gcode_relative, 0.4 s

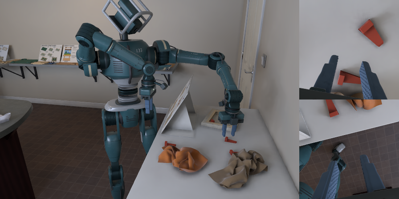R 353 49 216, 0 -1 -100, 86 -51 0, 36. L 480 430 79, -8 1 -100, 19 98 -1, 36. Base. Camera 1338 -196 649, -91 23 -35, 26 97 -3

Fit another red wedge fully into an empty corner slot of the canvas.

T1 G91 G1 X5.4 Y34.6 Z-47.3 A0.4 B-0.1 C-37.0 S35.8
T2 G91 G1 X47.1 Y-5.9 Z-13.2 A-0.4 B-2.7 C-1.1 S36.4
